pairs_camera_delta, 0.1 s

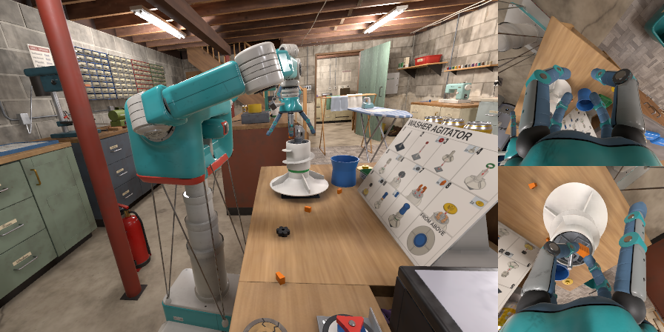R 154 -122 827, 8 95 31, 11 -32 94, 13, tips 0 -12 122, 83 0 119, 0 14 122, -79 0 121. L 195 -315 1088, 8 95 31, 28 -32 91, 44, tips 0 29 123, 29 0 123, 0 -29 123, -29 0 123. Base. Camera 380, -8 -95 -30

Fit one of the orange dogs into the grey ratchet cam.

R: position x=+3 y=+5 z=+1 rotation rx=-0.4 ry=+0.0 rz=+0.2 grip=-13 thumb thumb_x=+0 thumb_y=+14 thumb_z=-8 index index_x=+2 index_y=+0 index_z=-1 middle middle_x=+0 middle_y=-20 middle_z=-11 ring ring_x=+0 ring_y=+0 ring_z=+0 | L: position x=+0 y=+0 z=+0 grip=+1 thumb thumb_x=+0 thumb_y=+0 thumb_z=+0 index index_x=+0 index_y=+0 index_z=+0 middle middle_x=+0 middle_y=+0 middle_z=+0 ring ring_x=-1 ring_y=+0 ring_z=+0 | base forward=+0 left=+0 turn_left=+0.0
